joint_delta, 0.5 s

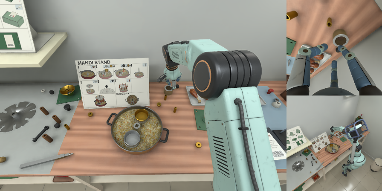R joints -6 40 68 -15 55 10, 642 19 104, 17 -19 -97, 98 8 15, 45, tips 0 -28 147, 13 13 155, -39 23 147. Torso joints 268. Base. Head -1 48. Camera 52 208 656, 67 -1 -74, -2 -100 0

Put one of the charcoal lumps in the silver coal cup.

R543626317495516486499t500500500i500500500m500500500 B500500500
